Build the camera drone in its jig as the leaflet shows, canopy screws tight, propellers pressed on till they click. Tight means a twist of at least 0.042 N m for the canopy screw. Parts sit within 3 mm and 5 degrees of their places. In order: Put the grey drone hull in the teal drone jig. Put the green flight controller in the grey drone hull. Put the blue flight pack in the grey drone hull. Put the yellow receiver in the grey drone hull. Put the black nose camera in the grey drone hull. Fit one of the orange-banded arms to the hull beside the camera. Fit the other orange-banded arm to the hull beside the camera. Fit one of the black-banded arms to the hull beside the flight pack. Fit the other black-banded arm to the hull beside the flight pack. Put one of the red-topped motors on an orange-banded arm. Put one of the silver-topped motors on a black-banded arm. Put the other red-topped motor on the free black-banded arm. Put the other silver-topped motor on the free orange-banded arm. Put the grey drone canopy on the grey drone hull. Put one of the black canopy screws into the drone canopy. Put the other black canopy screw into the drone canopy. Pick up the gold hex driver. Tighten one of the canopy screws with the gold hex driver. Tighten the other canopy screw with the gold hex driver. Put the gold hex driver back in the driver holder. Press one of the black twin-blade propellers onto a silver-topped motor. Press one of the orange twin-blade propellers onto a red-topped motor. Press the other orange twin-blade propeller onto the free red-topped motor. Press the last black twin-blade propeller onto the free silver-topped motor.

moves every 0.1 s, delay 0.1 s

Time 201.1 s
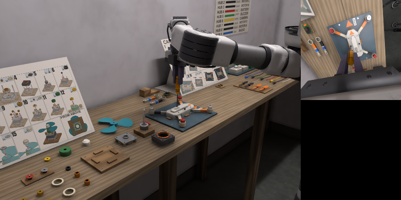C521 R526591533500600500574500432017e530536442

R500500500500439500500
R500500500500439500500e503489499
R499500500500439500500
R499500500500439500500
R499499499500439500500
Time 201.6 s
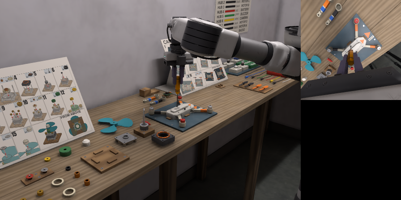C521 R526591533500600501590499544017e532528442

R499499499500439501500
R500498499500439500500e501497499
R500498500500439500500e499502500
R500499500500439500500e498506499
R500499500500440500500e500501500
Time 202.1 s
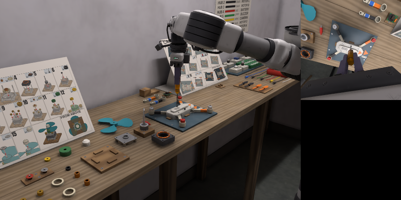C521 R526590533500600501502499600017e533525442

R500498499500440500500e501497500
R500498499500443500500e499502500
R500499500500463500500
R501500500500485500500
hold
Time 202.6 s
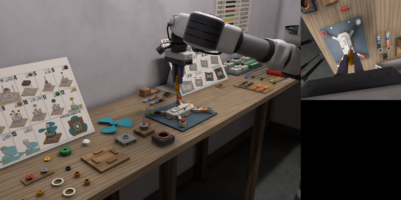C521 R526590533500600501433499574017e533526442

hold
hold
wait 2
R500501500500494500500
R500502500500488500500e500501501
R500502501500485500500
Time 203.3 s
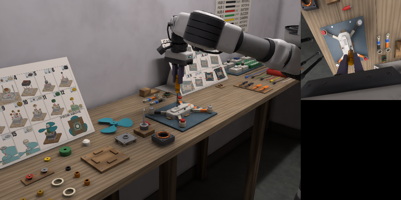C521 R526590533499600501428499570017e533525442

R500502501500486500500
R500502500500491500500
R500503500
R500504500
R500505500500504500500
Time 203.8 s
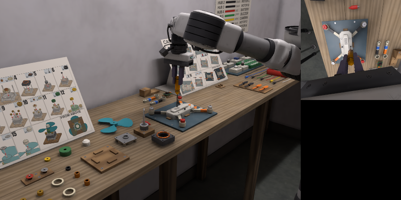C521 R526591533499600501418499557017e533525442

R500504500500525500500
R499502500500547500500
R500501501500560500500
R500501501500562500500
R500501501500563500500
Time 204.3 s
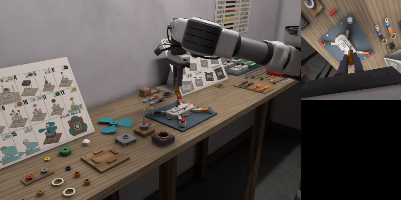C521 R526592533499600500482499598017e531531442

R500501500500563500500e496518499
R500501500500562500500
R500501501500562500500
R500501501500563500500
R500501501500563500500
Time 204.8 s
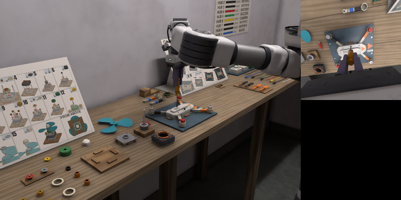C521 R526592533499600500573500568017e530537442

R500501500501562499500
R500501500501562499500
R501501500500563500500
R501501501500563500500
R501501501500562500500
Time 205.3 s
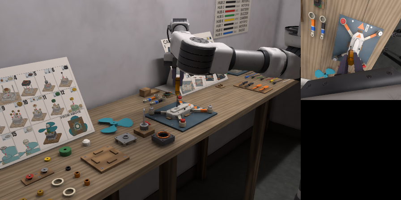C521 R526592533500600501593501463017e529542442

R500501500500562500500
R501501500500563500500e498514501
R500501500500563499500
R500501500500562499500
R500501500500562500500e500503501
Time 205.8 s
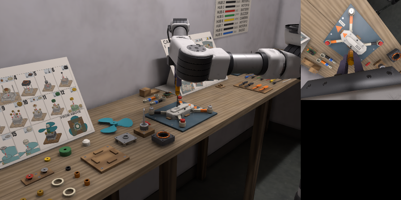C521 R526592533500600500508500400017e528548443

R500501500500563500500e501491498
R500501500500563500500
R500501499500562500500
R500501500500558500500
R499501500500538500500
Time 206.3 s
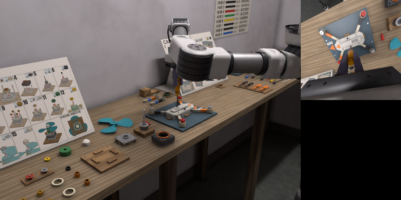C521 R526592533500600501414500449017e528547443

hold
hold
R500501500500500500500
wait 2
R500498500
R500495500500495500500
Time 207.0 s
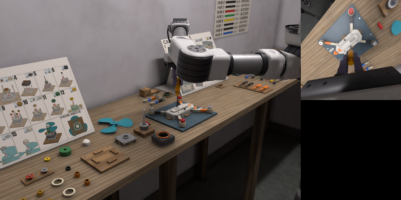C521 R526592533500600501404500470017e528548443

R500494500500475500500
R500496500500453500500
R500499500500442500500
R500500500500440500500
R500500500500439500500
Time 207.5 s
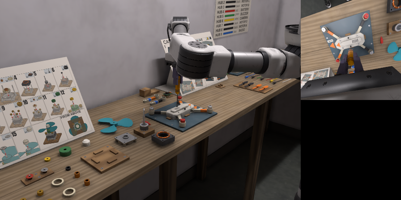C521 R526591533500600500434500425017e528545443

R500499501500439500500
R500500501500439500500
R500500500500440500500
R500500500501440500500
R500499500501439500500
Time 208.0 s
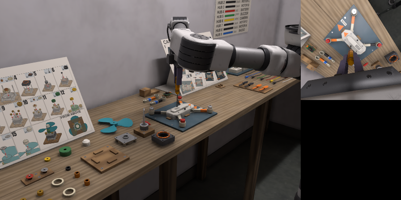C521 R526591533500600500546500411017e529538442

R500500500500439500500
R500500500500439500500
R499500501500439500500
R499500500500439500500
R499500500500439500500
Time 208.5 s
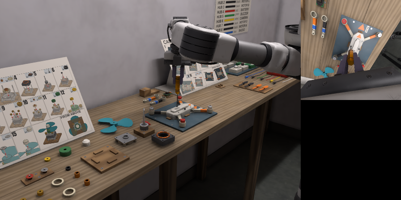C521 R526591533500600501599500489017e530533442

R500499499500439500500
R500499499500439500500
R500499500500439500500
R500499500500439500500e502497500
R500498500500439500500e501500499
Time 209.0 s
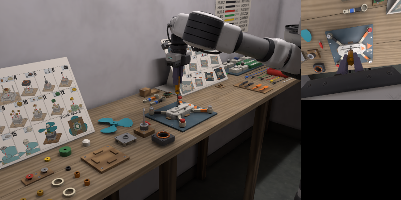C521 R526591533500600501556500583017e533525442

R500498499500439500500e501501499
R500498499500439500500e500500500
R500499500500439500500
R500499500500444500500e499503500
R500499500500464500500e497509499
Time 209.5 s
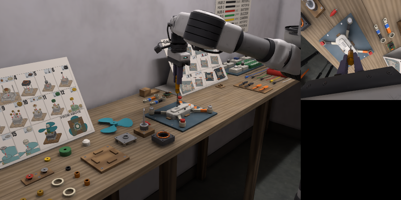C521 R526590533500600501452499588017e533524442

R500500500500485500500
hold
hold
hold
hold
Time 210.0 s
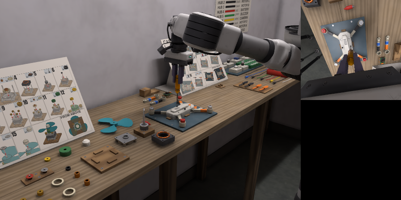C521 R526590533500600501426499567017e532526442

hold
R500500500500493500500
R500502500500485500500
R501503500500481500500
R501503500500482500500
R500502500500489500500
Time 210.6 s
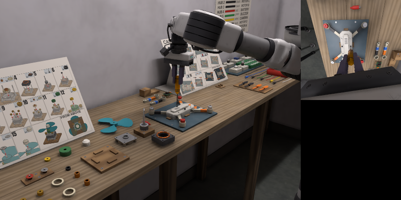C521 R526591533499600501413499548017e533524442

R500502500
R500503500
R500505500500504500500
R500504500500525500500
R500502500500547500500e495517499
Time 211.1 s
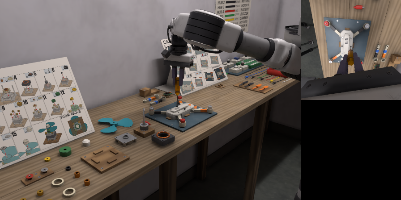C521 R526592533500600501413499550017e533525442

R500502500500560500500
R500502500500562500500
R500502501500563500500
R500502501500563500500
R500502501500563500500
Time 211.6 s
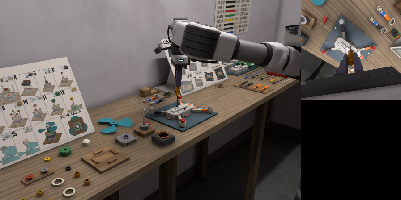C521 R526592533499600501513500599017e530533442

R500502500500562499500e497516499
R500502501500562499500
R500502501500563500500
R500502501500563500500
R500502500500563500500
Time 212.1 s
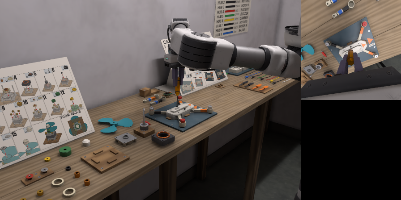C521 R526592533499600500591500542017e529539442

R500502500500562499500
R500502500500562500500e498515500
R501502500500563500500
R501502500500563500500
R500502500500563499500
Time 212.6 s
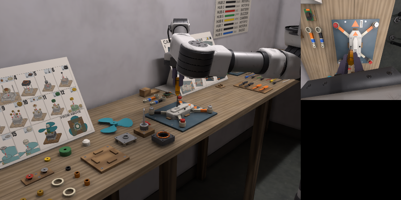C521 R526593533499600501578501437017e528545443

R500502500500563499500
R500502500500563499500
R501502500500562500500
R500502500500562500500e500497501
R500502500500563500500e501491500
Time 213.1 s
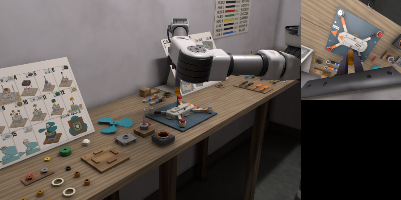C521 R526593533500600501478501403017e528548443

R500502500500563500500
R500502500500558500500
R500502500500538500500
hold
hold
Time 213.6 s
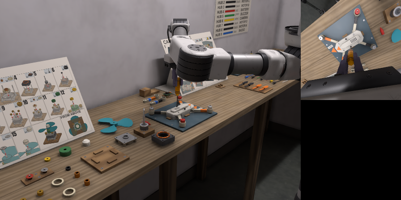C521 R526593533500600501410500457017e528547443

hold
R500498501
R500495501499496500500
R500495500500476500500
R500497500500453500500
R500499500500441499500
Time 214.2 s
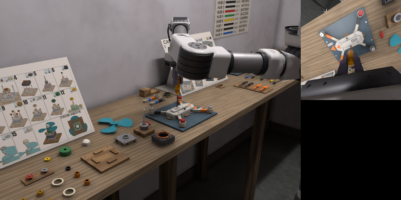C521 R526591533500600501421500438017e528546443

R500500501500440499500
R500500500500440500500
R500500500500439500500
R501500500500439500500
R500500501500439500500
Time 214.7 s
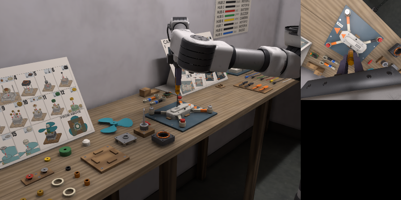C521 R526591533500600501518500402017e529541442

R500499500500439500500e502491499
R500500500500439500500
R500500500500439500500
R499500500500439500500
R499500500500439500500
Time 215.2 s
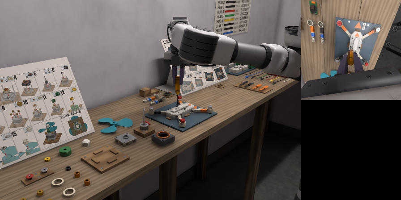C521 R526591533500600501596500471017e530535442

R500500500500440500500
R500499500500440501500
R500499499500439500500
R499499499500439500500
R499499500500439500500e503490500
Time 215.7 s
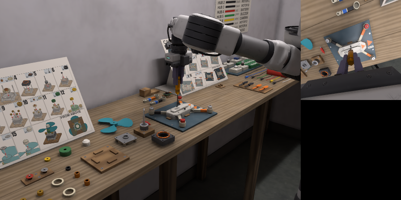C521 R526591533500600501570499571017e532527442

R500499500500439500500e499502500
R500499500500439500500
R500499499500439500500e499503501
R500498499500439500500e500501500
R500498500500439500500
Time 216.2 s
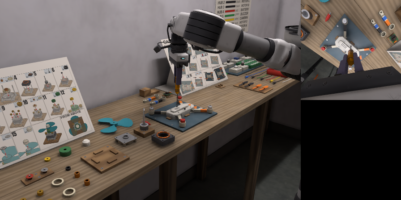C521 R526590533500600501459499591017e533525442

R500498500500443500500
R500499500500463500500
Re500500500
R500500500
R500500500500500500500
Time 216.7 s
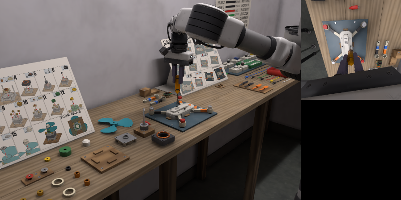C521 R526590533500600501418499557017e534521443

hold
hold
hold
R500501500500494500500
R500501500500487500500
R501502500500485500500
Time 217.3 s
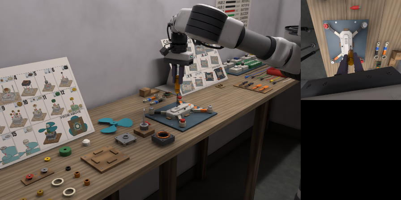C521 R526590533500600501415499552017e534521443

R501502500500486500500
R500503500500491500500
hold
R500503500
R500505500500504500500
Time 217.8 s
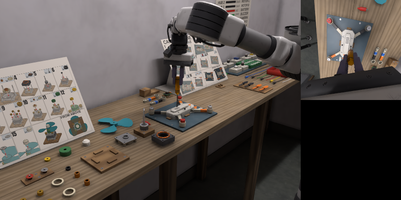C521 R526591533500600501407500537017e534520443

R500505500500524500500
R500502500500547500500
R500501500500560500500
R499501500500563500500
R499501501500563500500
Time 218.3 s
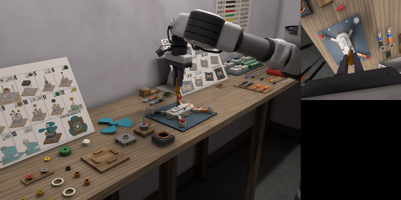C521 R526593533499600501450499587017e533525442

R500501501500562500500
R500501501500562500500e495519499
R500501500500563500500
R500501500500563500500
R500501501500562500500
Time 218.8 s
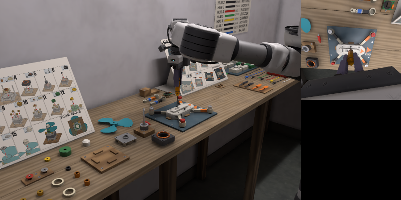C521 R526593533499600500565500576017e530534442

R500501501500562500500
R500501501500563499500
R500501500501563499500
R500501500501562500500
R501501500501562500500
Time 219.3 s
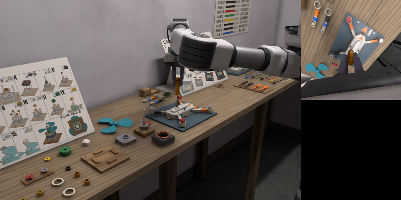C521 R526593533500600501599500486017e529539442

R501501501500563500500
R501501501500563500500
R500501501500562499500
R500501500500562499500e498515502
R500501500500563500500
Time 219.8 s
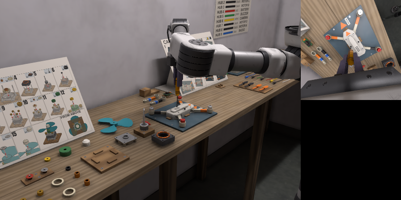C521 R526593533500600500520500402017e528546443

R501501500501563500500
R500501500500562499500
R500501500500562499500
R500501500500559500500
R500501500500538500500
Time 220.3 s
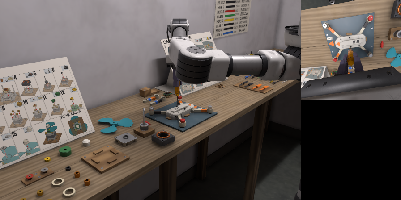C521 R526593533500600500422500438017e528549443

R500501500500515500500
hold
hold
R500498500e501494498
R500495500500496500500e502484497
